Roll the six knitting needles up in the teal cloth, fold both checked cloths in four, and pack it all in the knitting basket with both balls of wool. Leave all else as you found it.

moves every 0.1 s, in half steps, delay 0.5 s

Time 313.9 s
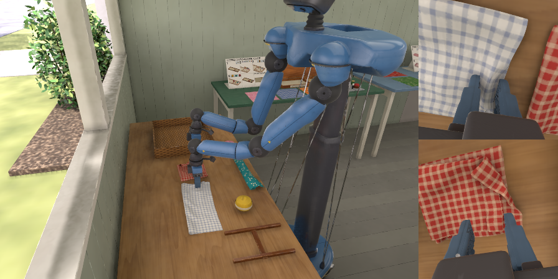C528 R473707595488599488478509597040e557668603 L479726548501600498486502599022e551652520

hold
L501504498500500500497
hold
L501504498500500500497
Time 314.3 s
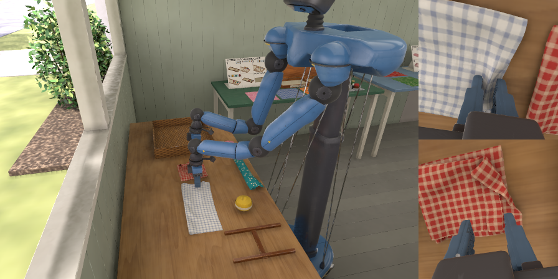C528 R473707595488599488478509597040e557668603 L479726548501600498486503599016e551652520

hold
L501504498498500499497
hold
hold
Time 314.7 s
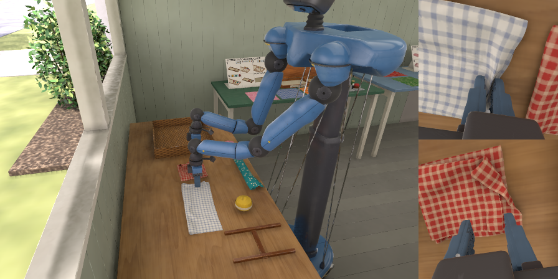C528 R473707595488599488478509597040e557668603 L479726548501600498486502599011e551652520

hold
hold
L502496497502500501505
L504484493
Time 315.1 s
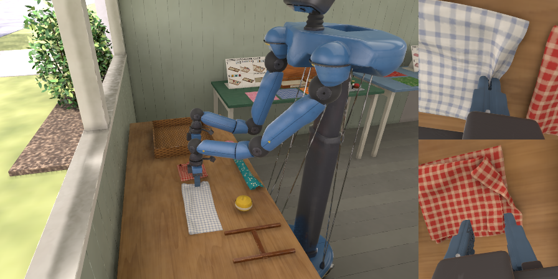C528 R473707595488599488478509597040e557668603 L479726548501600497486503599002e551652520

L502472489504500500500
L503466488504500500500
L504464486504500500500
L505464482507500500500
L504466479507500500500
L505472482506500502500
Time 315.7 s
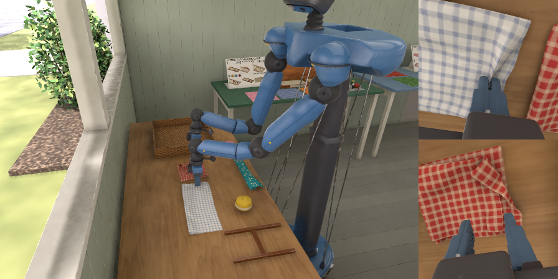C528 R473707595488599488478509597040e557668603 L480725548500600498486502599002e553654519

L502484489
hold
hold
hold
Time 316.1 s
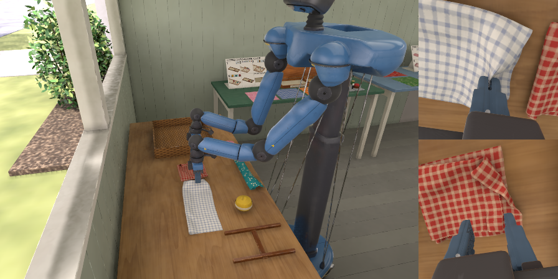C528 R473707595488599488478509597040e557668603 L480717544500600503486497599002e556656515

hold
hold
L502512501498500499500
L501526503496500500500
